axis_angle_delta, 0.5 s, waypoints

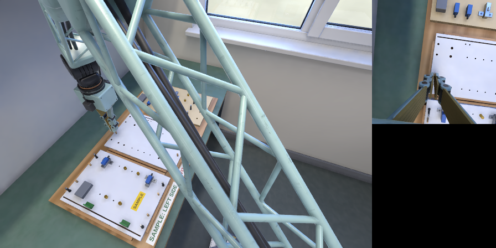R 407 756 85, 0 0 -100, 0 -100 0, 2. Camera 51 239 750, 59 24 -78, 38 -93 0

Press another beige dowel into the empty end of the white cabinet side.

position: 0.0 -0.1 -1.1; rotation: -0.82 0.39 0.42 0.3; gripper: 0.0
